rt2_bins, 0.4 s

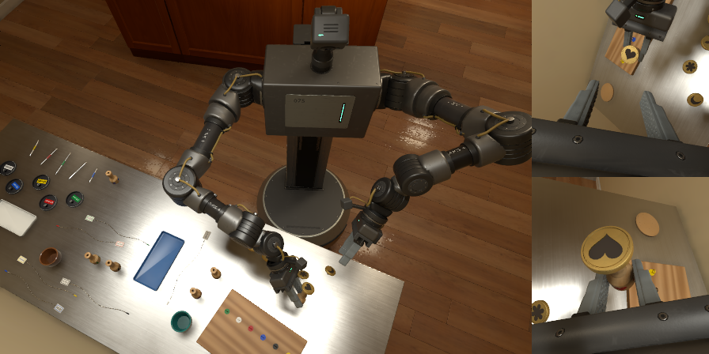R 689 -37 149, 61 49 -63, 79 -30 53, 30. L 592 74 298, 61 -49 -62, -66 11 -74, 54. Base. Camera 873 -79 1275, -46 -7 -88, -7 100 -4

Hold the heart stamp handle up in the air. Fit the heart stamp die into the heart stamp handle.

0 123 125 104 161 156 96 254 128 128 128 128 128 128 130 128 128 128
